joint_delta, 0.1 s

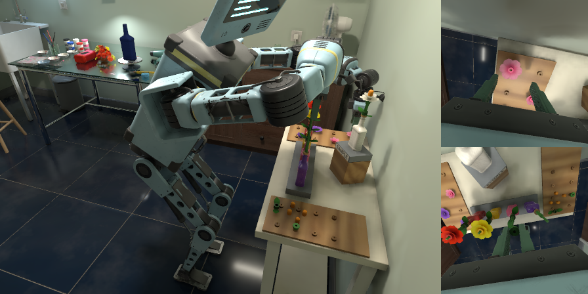R joints 139 20 -86 99 109 -98 78, 455 -46 1041, 0 -2 -100, 4 -100 2, 20. L joints 120 36 -95 67 -89 85 -151, 637 292 856, 0 0 -100, -4 -100 0, 67. Torso joints 363. Base. Camera 429 -973 1479, -25 80 -55, 95 31 1

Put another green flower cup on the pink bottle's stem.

R497494500503498505507495 L485493498465493483487500
